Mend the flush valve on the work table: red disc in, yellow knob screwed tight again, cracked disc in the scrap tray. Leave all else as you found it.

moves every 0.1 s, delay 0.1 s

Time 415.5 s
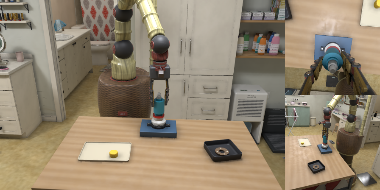C523 R518633539500600500400500494053e485500616

hold
hold
R499496502
R499486502
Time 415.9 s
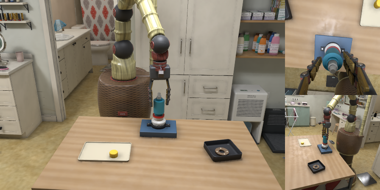C523 R518633539500600500400500494065e485500616

R499474501
R499462501
R498458501500500500489
R498463500500501500500
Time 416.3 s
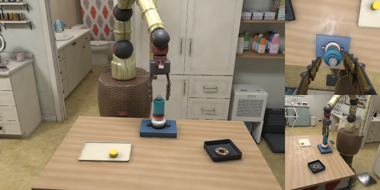C523 R518625539500600500400500494065e483497620

R496475498500502500500
R489488490501504500500
R481497481501505500500
R471507472500506500500
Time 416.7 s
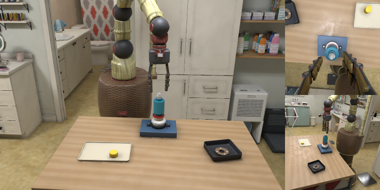C523 R517614538500600500400500497056e481495623

R465513466499506500500
R461518464500505500500
R461520463500504500500
R462523463499504500500
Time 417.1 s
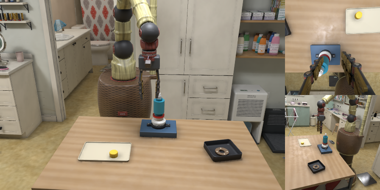C523 R502620523501600501400501506054e479501609

R462524463499504501500
R462524464499504501500
R463525464499504501500
R463527464498505500500
